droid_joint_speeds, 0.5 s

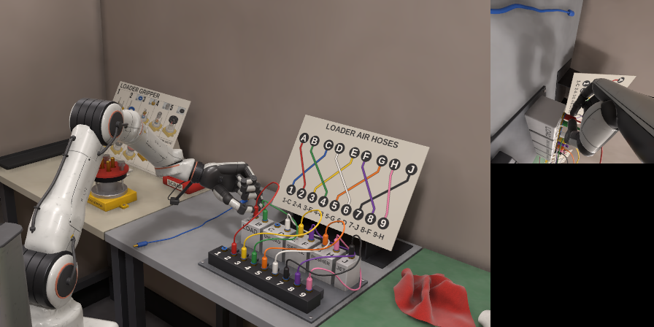R joints 7 35 93 -107 75 26, 653 -332 110, -43 -81 -39, 89 -46 -2, 0, tips 22 52 154, 26 81 157, 9 64 89, -15 62 79, -32 59 72. Torso joints 466. Base. Camera -938 -658 890, 91 21 -36, 23 -97 2

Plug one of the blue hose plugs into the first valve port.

[-0.12, -0.37, 0.14, 0.54, -0.27, -0.31, 0.95, 0.003, -0.010, 0.002, -0.004, 0.011, 0.000, 0.000, -0.003, 0.023, 0.002, -0.010, 0.021, 0.002, -0.007, 0.015, 0.001, 0.000, 0.000, 0.000]
